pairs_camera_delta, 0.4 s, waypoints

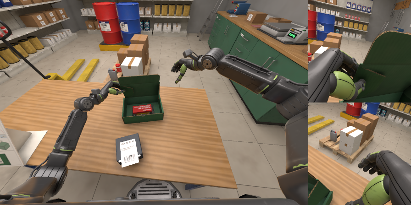R 120 -156 617, -43 54 73, -12 -83 55, 77, tips 15 1 125, 21 93 125, 4 93 125, -12 93 122, -28 94 107. L -180 -76 644, 77 9 63, 18 92 -36, 1, tips 14 -43 121, 21 -59 125, 4 -59 124, -12 -59 123, -28 -57 109. Base. Head -1 48. Camera 1415, 0 -67 -74

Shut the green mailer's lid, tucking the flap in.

R: position x=-71 y=+9 z=-32 rotation rx=+7.1 ry=+8.0 rz=-5.2 grip=-1 thumb thumb_x=+0 thumb_y=+0 thumb_z=+0 index index_x=+0 index_y=+0 index_z=+1 middle middle_x=+0 middle_y=+0 middle_z=+0 ring ring_x=+0 ring_y=+0 ring_z=-1 little little_x=+1 little_y=+0 little_z=+0 | L: position x=+5 y=+31 z=-5 rotation rx=+9.5 ry=+4.7 rz=+0.0 grip=-1 thumb thumb_x=+0 thumb_y=-6 thumb_z=-2 index index_x=+0 index_y=+6 index_z=-2 middle middle_x=+0 middle_y=+2 middle_z=-1 ring ring_x=+0 ring_y=+1 ring_z=+0 | base forward=+0 left=+0 turn_left=+0.0
